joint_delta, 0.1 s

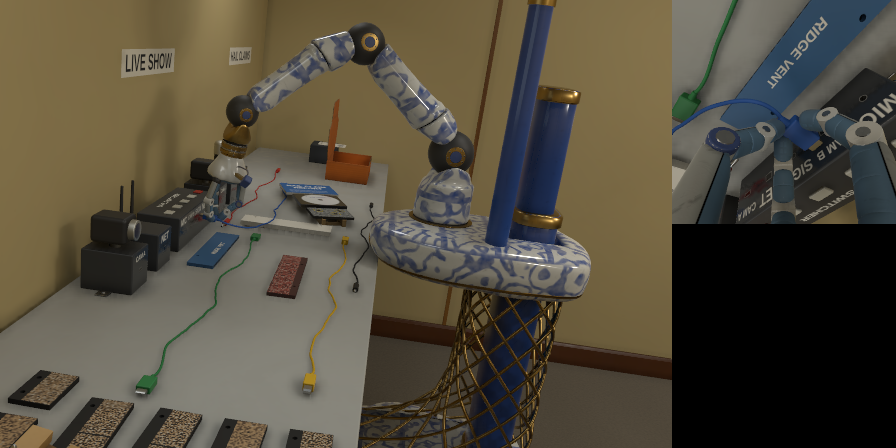R joints -9 41 12 90 -16 42 17, 593 150 73, 16 0 -99, 97 19 16, 13, tips 0 -8 146, 21 12 147, -10 5 146. Torso joints 528. Base. Camera 217 1642 508, 6 -96 -27, -99 -10 12

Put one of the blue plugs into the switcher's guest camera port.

R507560515413521581474488t500505497i486494494m514496493 B500500500
